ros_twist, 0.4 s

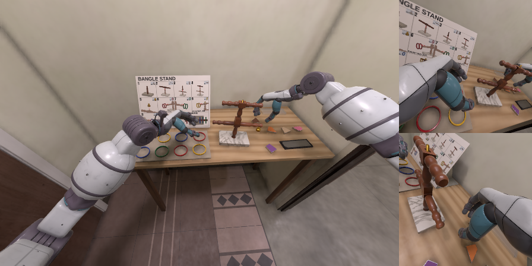R 826 -290 125, -4 12 -99, 80 60 4, 44, tips 22 27 153, 33 91 154, 9 91 154. L 692 60 141, 15 -81 -57, -98 -18 0, 67, tips 22 -14 153, 30 -102 155, 6 -102 155. Base. Camera 230 6 554, 72 5 -70, 7 -100 0

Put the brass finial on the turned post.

right_twist: {linear: {x: 0.053, y: -0.032, z: -0.083}, angular: {x: -0.25, y: -0.09, z: 0.31}}
right_gripper: {position: 0.040}
right_thumb: {thumb_x: 0.000, thumb_y: 0.004, thumb_z: 0.000}
right_index: {index_x: 0.000, index_y: -0.004, index_z: 0.000}
right_middle: {middle_x: 0.000, middle_y: -0.004, middle_z: 0.001}
left_twist: {linear: {x: 0.000, y: 0.000, z: 0.000}, angular: {x: 0.00, y: 0.00, z: 0.00}}
left_gripper: {position: 0.067}
left_thumb: {thumb_x: 0.000, thumb_y: 0.000, thumb_z: 0.000}
left_index: {index_x: 0.000, index_y: 0.000, index_z: 0.000}
left_middle: {middle_x: 0.000, middle_y: 0.000, middle_z: 0.000}
cmd_vel: {linear: {x: 0.000, y: 0.000}, angular: {z: 0.000}}
